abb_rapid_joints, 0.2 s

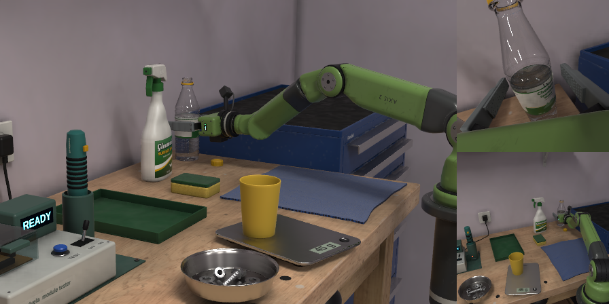R joints 21 76 50 144 38 11, 759 -224 977, 99 -12 -9, -12 -99 0, 104. Camera -223 1440 1359, 44 -87 -23, -89 -46 2
MoveAbsJ [20.5,75.9,49.8,144.2,38.5,11.0], vmax, fine, tool0;
g_MoveTo 104.0;

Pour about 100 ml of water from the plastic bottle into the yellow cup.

MoveAbsJ [20.3,78.1,44.8,143.4,35.4,13.9], vmax, fine, tool0;
g_MoveTo 78.0;
